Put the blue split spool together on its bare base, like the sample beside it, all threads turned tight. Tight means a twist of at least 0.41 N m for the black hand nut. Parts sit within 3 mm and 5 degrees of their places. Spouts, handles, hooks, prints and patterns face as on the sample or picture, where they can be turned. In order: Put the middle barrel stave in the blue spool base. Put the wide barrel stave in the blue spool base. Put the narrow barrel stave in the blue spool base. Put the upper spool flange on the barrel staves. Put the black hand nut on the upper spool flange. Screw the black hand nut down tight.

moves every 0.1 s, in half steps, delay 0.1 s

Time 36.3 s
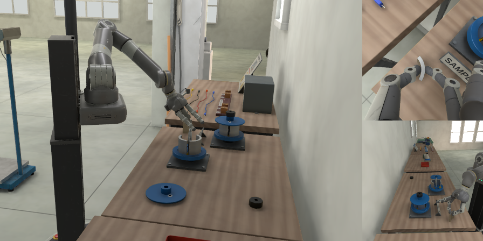C518 R513654728547586521549495413006t500485676i530623659m500514679r470624658e404541744

Rt500514493i500496503m500478489r500495504
Rt500519491i500493506m500472485r500491507
Ri500494505r500492506
Ri500495504m500473486r500492506
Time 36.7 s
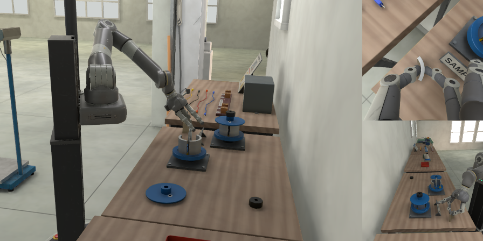C518 R514654728547586521549495413003t500486675i530615666m500512677r470617663e404541744

Ri500495503r500492505
Ri500496503r500492505
Rr500492505
R500492500i500501499r500492505
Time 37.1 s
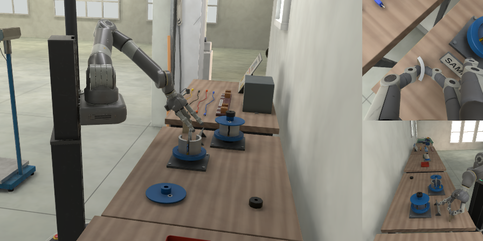C518 R514654728547586521549495413002t500486675i530607671m500512677r470608670e404541744

R500480498r500492505
R501460488502494500500
R500442476502482502500
R503434460502464502500e545432462
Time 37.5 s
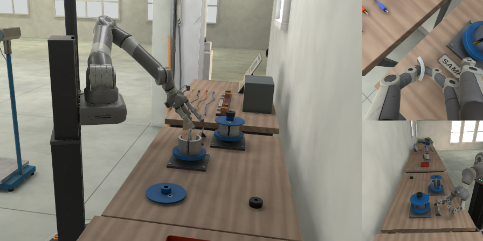C518 R513648726546586523552495415002t500486675i530603673m500512677r470599675e404536742

R504436448502450502500
R503448444502444502500
R505458441502442504500
R505464441502442504500
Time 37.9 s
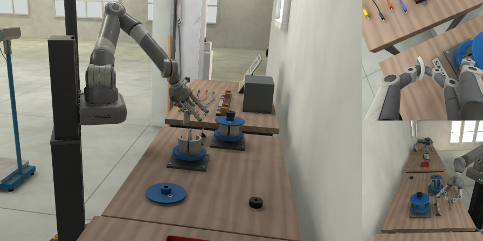C518 R514635716533586539580497440002t500486675i530603674m500511677r470599675e419519730

R505468443500442504500
R505474443500442504500
R505476443500444504500
R505478443500442504500e573490440
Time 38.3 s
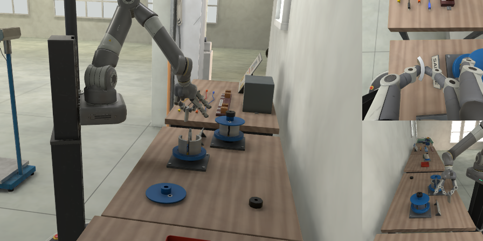C518 R514629703511586550598499480002t500486675i530603674m500511677r470599675e440506710

R505482443500442504500
R505486443498442504500
R505486443498442504500
R505488445498442504500e554514469
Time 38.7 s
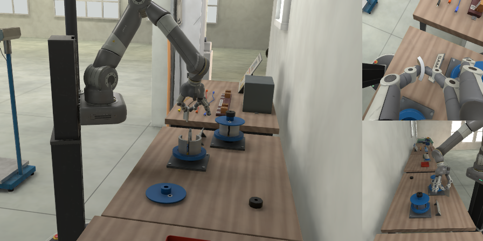C518 R514625691487586549597501524002t500486675i530603674m500511677r470599675e454505697

R505492445498442502500e550518476
R505494445498442502500e544516476
R503494446498444504500e538516479
R503496446498444502500e533516483
